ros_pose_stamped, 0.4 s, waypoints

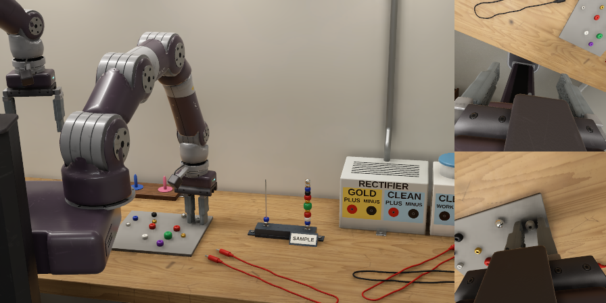R 486 -338 21, 0 0 -100, -32 -95 0, 23. L 350 -4 316, 0 0 -100, 0 -100 0, 94. Base. Camera -1230 -461 823, 94 2 -34, 1 -100 -3
right_pose: {position: {x: 0.4856, y: -0.3378, z: 0.0213}, orientation: {x: 0.986, y: -0.164, z: 0.002, w: 0.000}}
right_gripper: {position: 0.0235}
left_pose: {position: {x: 0.3505, y: -0.0035, z: 0.3164}, orientation: {x: -1.000, y: 0.000, z: 0.001, w: 0.001}}
left_gripper: {position: 0.0940}
base: {forward: 0.0000, left: 0.0000, turn_left: 0.000}

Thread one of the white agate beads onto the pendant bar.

right_pose: {position: {x: 0.4856, y: -0.3378, z: 0.0213}, orientation: {x: 0.986, y: -0.169, z: 0.003, w: 0.001}}
right_gripper: {position: 0.0174}
left_pose: {position: {x: 0.3501, y: -0.0034, z: 0.3165}, orientation: {x: -1.000, y: 0.000, z: 0.001, w: 0.001}}
